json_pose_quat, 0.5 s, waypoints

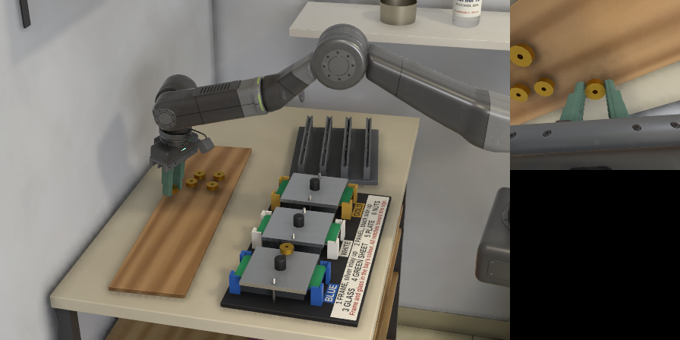R 838 94 45, 14 -2 -99, 18 98 0, 25. Base. Camera 17 1526 948, 35 -81 -47, -92 -39 -2
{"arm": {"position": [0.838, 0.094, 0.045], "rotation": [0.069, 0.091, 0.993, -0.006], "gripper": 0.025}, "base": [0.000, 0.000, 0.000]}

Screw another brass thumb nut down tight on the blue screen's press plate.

{"arm": {"position": [0.695, 0.204, 0.076], "rotation": [0.069, 0.090, 0.994, -0.007], "gripper": 0.000}}
